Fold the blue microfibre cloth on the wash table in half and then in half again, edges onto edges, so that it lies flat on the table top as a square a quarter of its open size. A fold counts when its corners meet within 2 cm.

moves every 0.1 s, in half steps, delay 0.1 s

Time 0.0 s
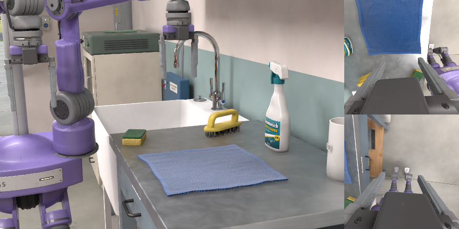C514 R417561515500600500405500467080e343502588 L504553574500600500405500467080e415499626

hold
R498500500 L498506492500502500500
R494500500 L497516478500508500500
R486500497 L494530458500516500500
R478500495 L492542437500522500489
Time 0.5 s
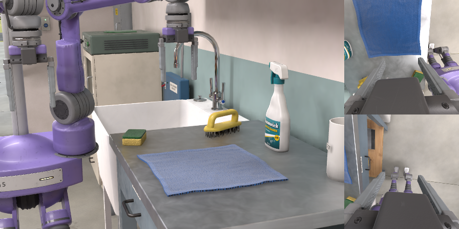C514 R416561515500600500406500467080e342502588 L504556571500600500404500471080e416499626

R470500494 L490552423500526500500
R462500494 L489556417500528500500
R458500494 L489558417500528500500
R454500491 L489558417498528500491
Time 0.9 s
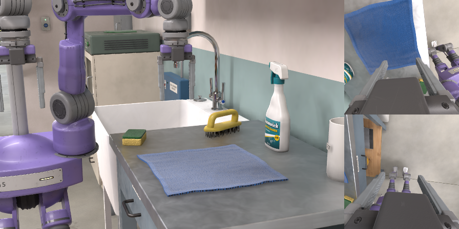C514 R409561514500600500406500467080e339501590 L502567555500600501400500490069e421500622

R452500491 L489558415498530500500
R450500491 L489556415500530500500
R450500491 L489556417500528500500
R452500491 L489558417500528500490
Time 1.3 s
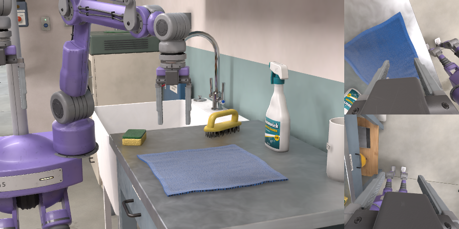C514 R398561512500600500406500467080e336500594 L499579536500600501401500512060e428503614

R454500493 L489558417498528500500
R458500494 L489556417498530500500
R464500494 L491556419500528500500
R468500494 L491554421500526500494
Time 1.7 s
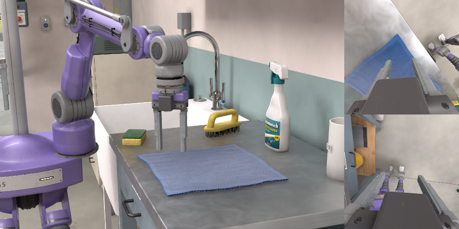C514 R389561510500600500406500467080e333499597 L497592519500600500406500534050e435509602

R476500495 L492544435500522502500
R484500497 L493532453498518500500
R492500500 L496518474498510500500
L499506490
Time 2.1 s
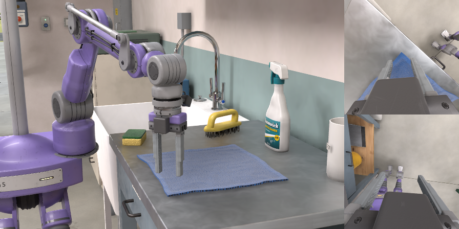C514 R385561509500600500406500467080e332499599 L495601506500600500412500548044e439516592

hold
hold
L500502500
L500512500
L500524500
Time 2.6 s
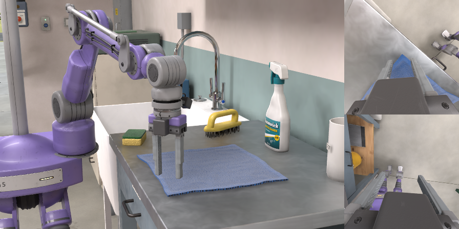C514 R384561509500600500406500467080e332499599 L496601505500600500412500548044e440517591

L498534500
L498540500
L498538500
L500532500
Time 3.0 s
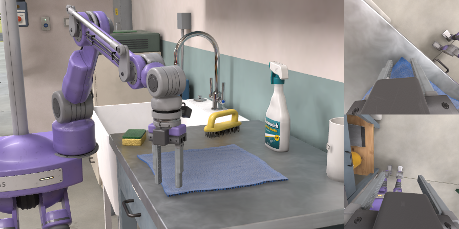C514 R384561509500600500406500467080e332499599 L495608505500600500412500548044e441518590

L500526500
L500522500
L500514500
hold
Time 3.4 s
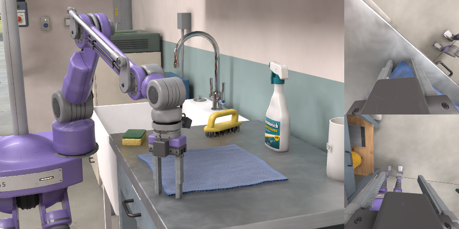C514 R384561509500600500406500467080e332499599 L495614505500600500412500548044e441519588

hold
L500504500
L500506500
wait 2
L500504502500502500486
L502500502500502500471
L504500504500500500500
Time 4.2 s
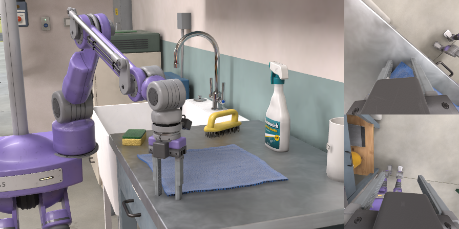C514 R384561509500600500406500467080e332499599 L495614505500600500412500548043e441520588

L504500504500500500464
L502500504
hold
hold
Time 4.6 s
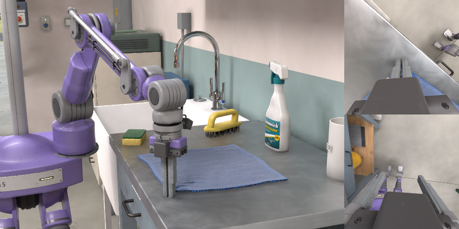C514 R384561509500600500406500467080e332499599 L496614506500600500413500548003e442519588

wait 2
L500498502
L502494502
L502488502
L502480504
L502476506
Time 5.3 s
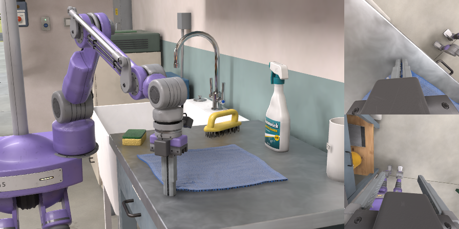C514 R384561509500600500406500467080e332499599 L496613507500600500413500548003e441519589

L502484504
hold
hold
hold
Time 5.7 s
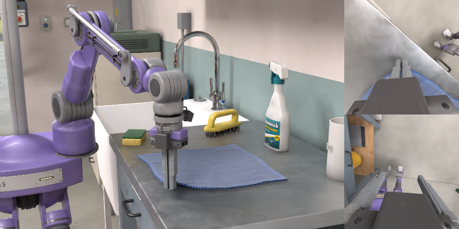C514 R384561509500600500406500467080e332499599 L496610507500600500412500548003e441518590

L498490508498494498500
L497476518496486496500
L494460530494476492500
L492452538493468488500
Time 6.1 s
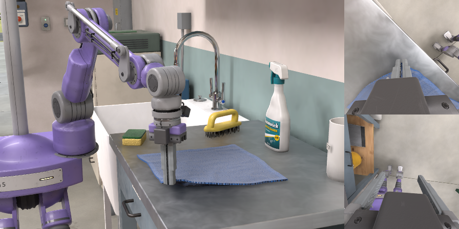C514 R384561509500600500406500467080e332499599 L496606510502600498409503542003e439515593

L490448541489460485500
L490448541485454485500
L492450540483452485500
L492454538483454485500
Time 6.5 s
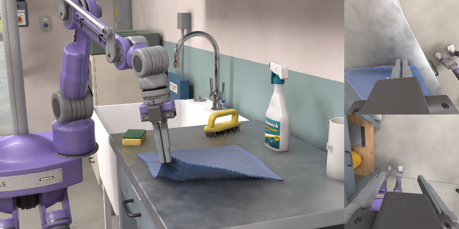C514 R384561509500600500406500467080e332499599 L494595519515599491402515512003e430506605

L492458538481454487500
L492462540479454489500
L491466544477454489500
L489470545477456491500
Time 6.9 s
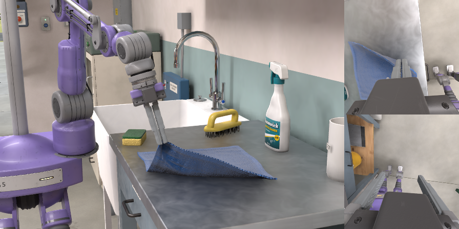C514 R384561509500600500406500467080e332499599 L492586527528595484406524475002e421501619

L489476547475456490500
L489482551473456490500
L487492555470458492500
L487498557470458494500
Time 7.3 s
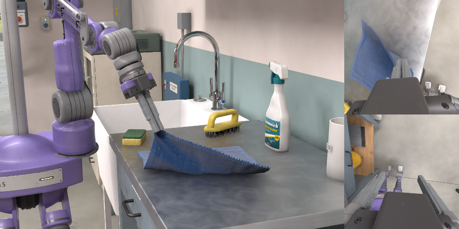C514 R384561509500600500406500467080e332499599 L489582538541588477421522442002e411499635

L486506563468460494500
L484514567468462494500
L484530567470464496500
L484546561474470496500
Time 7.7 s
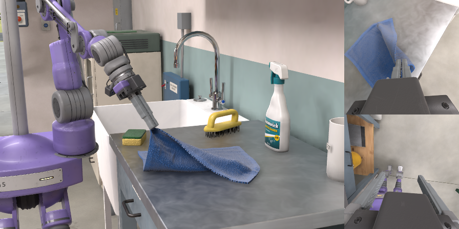C514 R384561509500600500406500467080e332499599 L486584552552580471443508418002e401501651

L487550547484482499500
L490542535494494500500
L493530524
L495520516
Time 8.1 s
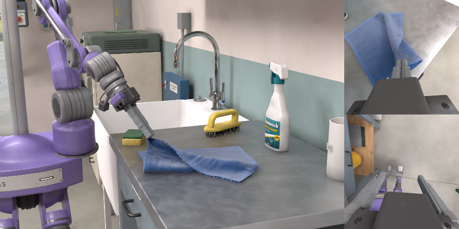C514 R384561509500600500406500467080e332499599 L483593561557576469452500412002e396503658

L498510508
hold
hold
L500500500
hold
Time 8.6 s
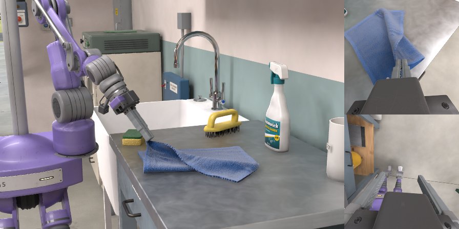C514 R384561509500600500406500467080e332499599 L483595563557576469452500412002e395503659

L500498500
L498486502502502502500
L496470504504504504500
L496452506506508508500
L493446510505512510500
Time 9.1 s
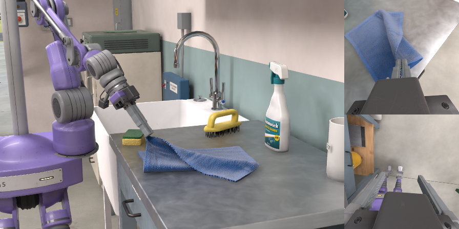C514 R384561509500600500406500467080e332499599 L482591563554578469450501414002e393504660

L491466523505512510500
L488498535507512510500
L492530536508512508500
L494550528506512508500
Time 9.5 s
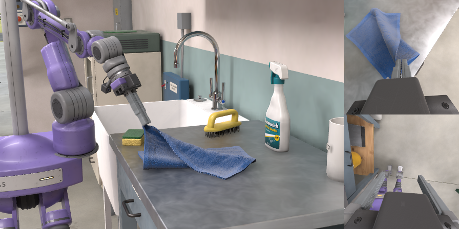C514 R384561509500600500406500467080e332499599 L480586569545584469442501419002e385508663

L497548520504510508500
L499536516504506506500
L500520508
hold
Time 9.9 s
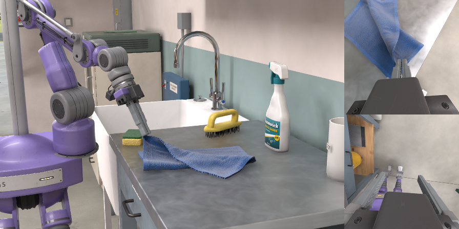C514 R384561509500600500406500467080e332499599 L480595573539587469437500422002e383507658

hold
hold
L499506510
L499516520
L496528530
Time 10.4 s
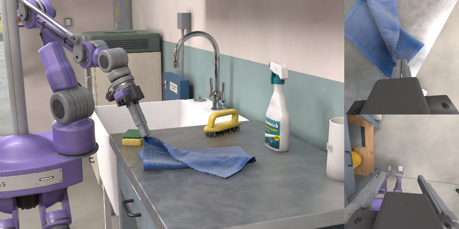C514 R384561509500600500406500467080e332499599 L480596574539587469437500422002e383507658

L496536536
L496542532
L497544522
L499536514
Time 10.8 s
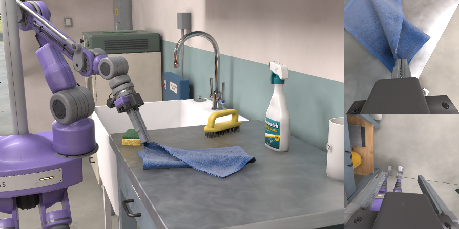C514 R384561509500600500406500467080e332499599 L479603580539587468437500422002e379508656

L500526508500500500526
hold
L498504502
hold
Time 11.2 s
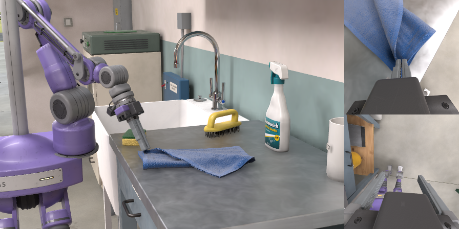C514 R384561509500600500406500467080e332499599 L479609582539586468437500422005e381507654

L500500500
hold
hold
hold
L494484504506506500500
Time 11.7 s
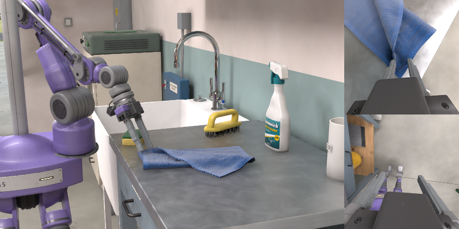C514 R384561509500600500406500467080e332499599 L478609582539587468437500422028e381507654

L492468508510514503500
L498458502514520503500
L513456487518522503500
L536470464522528505500
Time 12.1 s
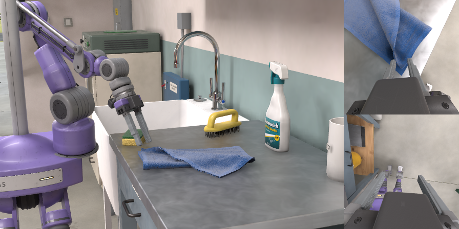C514 R384561510500600500406500467080e332499599 L478603583535589471431504428028e377509656

L559486445522530507500
L572494434522530507500
L574496432520530507508
L574496432518530507500
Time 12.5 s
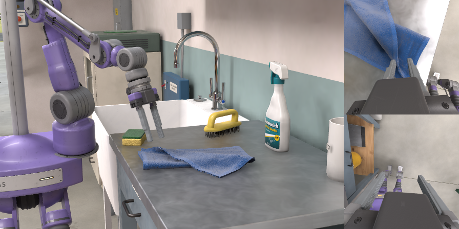C514 R384561509500600500406500467080e332499599 L489599573525594479417511446028e396501642

L574496432518528509500
L576496430518528509500
L576496430516530509500
L574496432513530511500
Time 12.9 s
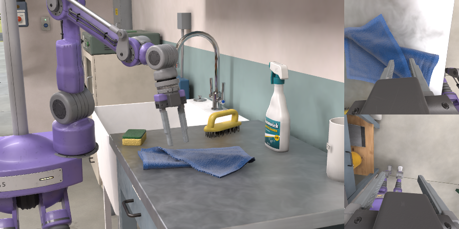C514 R384561509500600500406500467080e332499599 L505598558515598488406510467036e419500624

L574496432513530511500
L572496434511530511500
L568498438511528511508
L553498451508520508500
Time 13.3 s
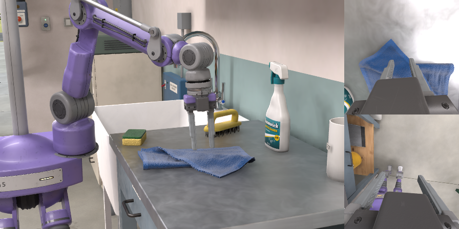C514 R384561509500600500406500467080e332499599 L521597544505600496401504490036e439508608

L536498468506514504500
L517498485502508502500
hold
hold
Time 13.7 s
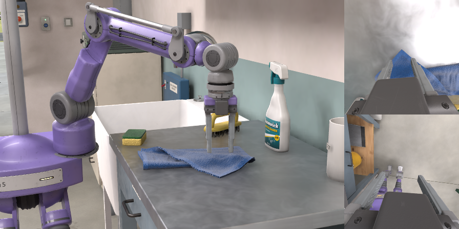C514 R384561509500600500406500467080e332499599 L529597536500600500400500502044e450516600

hold
hold
hold
L489500511500494500500
L474500527500486500500
